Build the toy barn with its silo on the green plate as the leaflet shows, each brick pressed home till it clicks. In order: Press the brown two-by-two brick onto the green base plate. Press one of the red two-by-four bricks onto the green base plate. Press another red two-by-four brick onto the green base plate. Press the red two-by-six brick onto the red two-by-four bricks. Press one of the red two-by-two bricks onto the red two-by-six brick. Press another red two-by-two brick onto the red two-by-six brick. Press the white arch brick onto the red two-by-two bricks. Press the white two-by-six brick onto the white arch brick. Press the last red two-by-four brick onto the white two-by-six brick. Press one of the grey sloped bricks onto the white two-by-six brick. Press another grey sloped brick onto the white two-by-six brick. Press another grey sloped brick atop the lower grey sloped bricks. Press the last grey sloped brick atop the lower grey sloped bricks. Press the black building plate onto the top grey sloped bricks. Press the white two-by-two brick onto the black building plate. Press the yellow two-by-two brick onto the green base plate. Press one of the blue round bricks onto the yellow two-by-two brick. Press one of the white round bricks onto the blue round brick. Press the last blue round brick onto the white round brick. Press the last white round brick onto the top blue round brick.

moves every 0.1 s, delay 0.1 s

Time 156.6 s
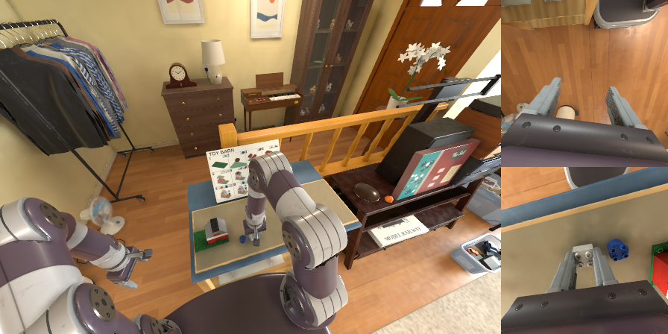C544 R506697335500600500403500475030e514573320 L395683292500600500504500400076e415561273

R480452500500498500500
R468453501499498500500
R458457502499497500500
R451462503499497500500
R448466503499497501500
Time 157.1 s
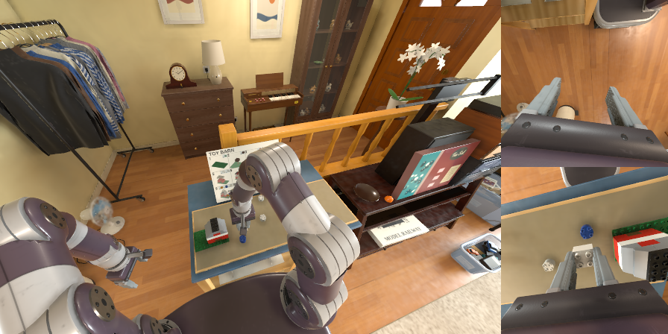C544 R491675336500600501404501471030e513558308 L395683292500600500504500400076e415562274

R446475502499497501500
R445483503500497501500
R453498502
R465509501500499501500
R482512500
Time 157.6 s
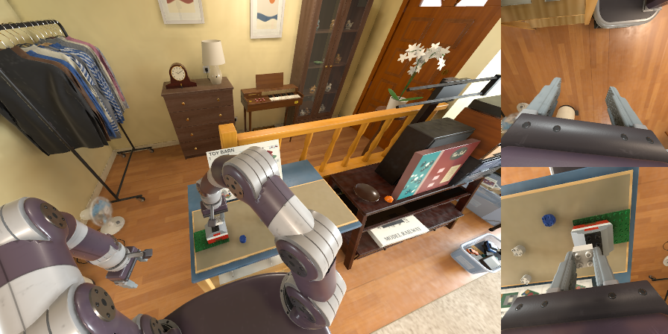C544 R464668337501600500406501467030e500561304 L395683292500600500504500400076e415561274

R494508500
hold
hold
hold
hold
hold
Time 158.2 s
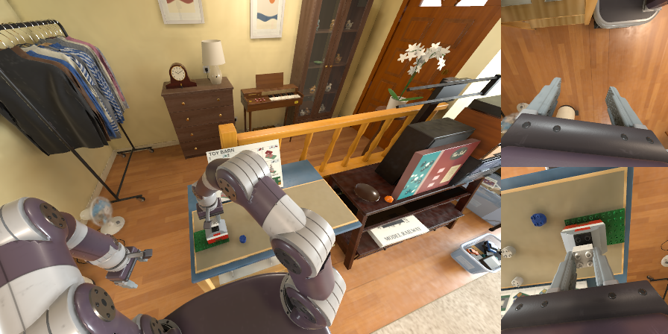C544 R462670337500600500406500467030e499562305 L395683292500600500504500400076e415561273

R500503500500499500500
R500506500
R500507500
R501506500
R501506499
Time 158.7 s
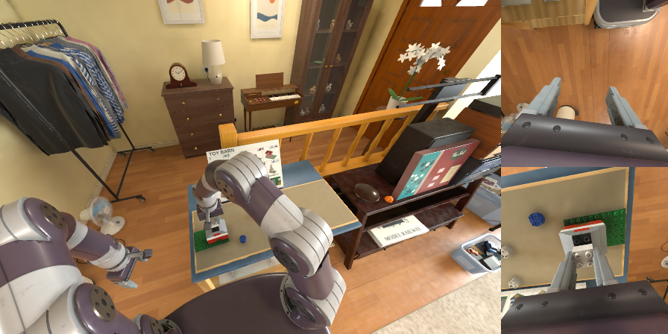C544 R462673338500600500406500466030e498564306 L395683292500600500504500400076e415561273

R501507499
R501509499
R501508499499500500500
R501508499
hold
R501505499
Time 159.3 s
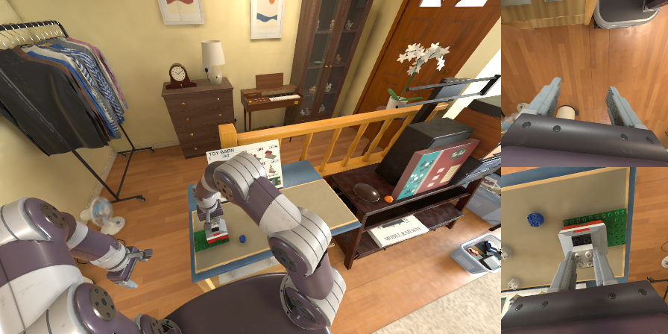C544 R461674338500600500406500466030e497565307 L395683293500600500504500400076e414562274

R501501499
hold
hold
hold
R501500499499500500516
R501499499
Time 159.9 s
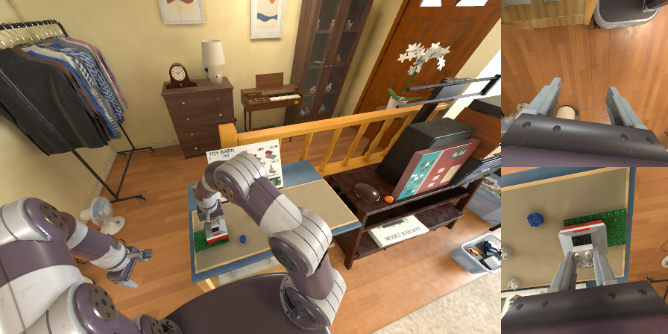C544 R461674338500600500406500466030e497565307 L395683292500600500504500400076e415562274

R501496499
R502490499
R504477499
R510468501
R528471505
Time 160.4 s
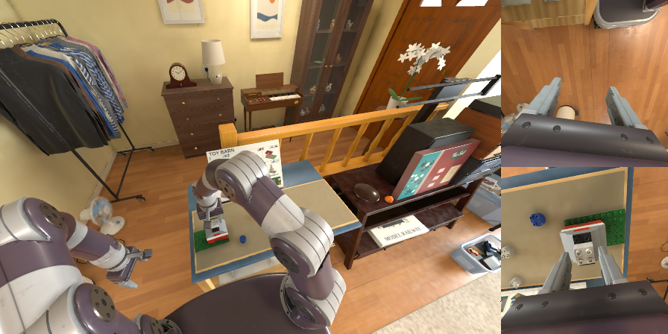C544 R462668338500600499406500466046e501560304 L395683292500600500504500400076e415561273

R546482509500501500500
R558499512500502500500
R561511513500503499500
R562518512500503499500
R562519512501503499500
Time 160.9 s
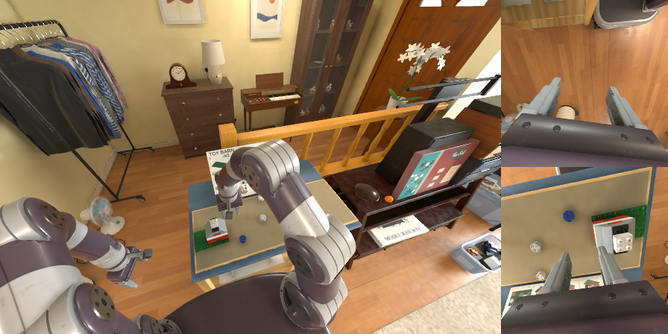C544 R483664343499600499405499469046e512555305 L395683292500600500504500400076e415561274

R562519512501503499500
R562518512500503499500
R563518512500503499500
R562519512501503498500
R563519512501503498500
